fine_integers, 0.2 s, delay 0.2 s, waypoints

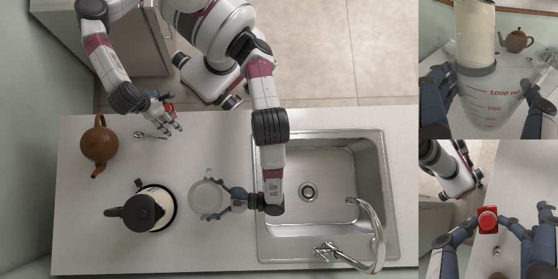R 487 141 156, -31 15 -94, 44 90 -1, 30, tips 0 -25 145, 23 86 141, 0 22 146, -23 86 141. L 615 460 90, 64 -75 -17, -76 -65 0, 112, tips 0 67 146, 23 -66 146, 0 -63 147, -23 -60 147. Camera 564 440 1101, -11 -12 -99, -69 73 -1
48699,14094,15646,-6366,-27209,-1044,2969,0,-2498,14473,2303,8569,14150,0,2241,14583,-2303,8570,14149,61453,46023,8951,18724,-8696,15778,11193,0,6672,14581,2303,-6625,14618,0,-6291,14696,-2303,-5962,14706

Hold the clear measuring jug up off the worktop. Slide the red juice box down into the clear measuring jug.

48947,14501,19346,-8612,-26642,-1447,1478,0,-1210,14091,2303,8070,14350,0,409,13930,-2303,8070,14350,60547,42297,9751,18883,-8469,15867,9700,0,5409,14824,2303,-5651,14769,0,-5528,14806,-2303,-5530,14758
